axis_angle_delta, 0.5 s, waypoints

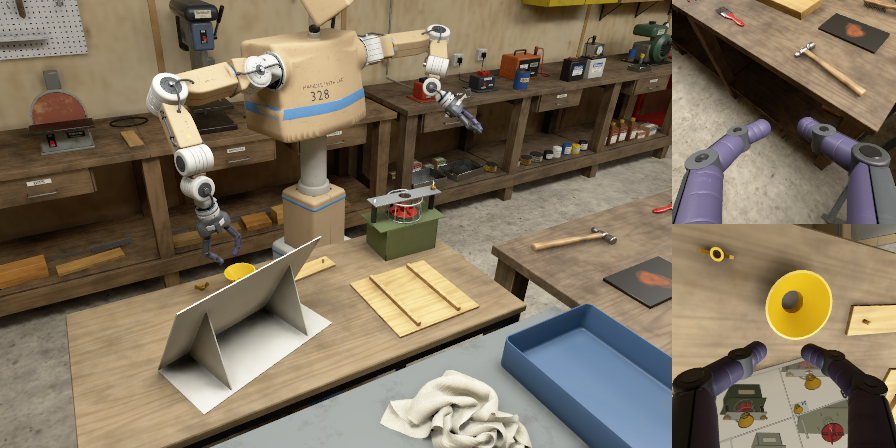R 210 -561 141, 7 23 -97, 20 95 24, 29, tips 0 -23 146, 0 23 146. L 423 446 317, 74 31 -59, 39 -92 0, 23, tips 0 20 146, 0 -19 146. Base. Camera 1236 -1243 924, -58 65 -49, 74 67 1

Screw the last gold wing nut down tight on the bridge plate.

right position: -7.5 -3.9 -7.0; rotation: -0.11 0.21 -0.97 55.1; gripper: 3.0; thumb: 0.0 0.0 0.0; index: 0.0 0.1 0.0
left position: -0.1 0.1 0.1; rotation: 0.53 -0.71 -0.46 1.2; gripper: 2.3; thumb: 0.0 0.0 0.1; index: 0.0 -0.1 0.1
base: 0.0 0.0 0.0
